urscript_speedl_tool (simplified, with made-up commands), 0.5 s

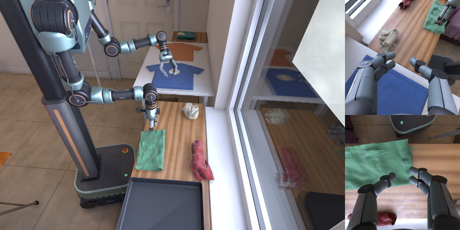R -103 778 784, 0 100 1, 4 -1 100, 28, tips 0 -23 146, 12 22 147, -12 22 147. L -11 636 1121, 23 76 -60, -93 0 -36, 30, tips 0 24 146, 12 -23 147, -12 -23 147. Base. Camera 846, 1 66 75, 100 -1 0

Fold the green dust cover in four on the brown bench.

right: speedl(in_tool([-0.001, -0.005, 0.001, 0.00, 0.00, 0.00]), a=5)
right: rq_move(198)
right: set_thumb([0.000, 0.000, 0.000])
right: set_index([0.000, 0.000, 0.000])
right: set_middle([0.000, 0.000, 0.000])
left: speedl(in_tool([0.005, 0.001, 0.003, 0.00, 0.00, 0.00]), a=5)
left: rq_move(194)
left: set_thumb([0.000, 0.000, 0.000])
left: set_index([0.000, 0.000, 0.000])
left: set_middle([0.000, 0.000, 0.000])
set_base([0.000, 0.003, 0.009])
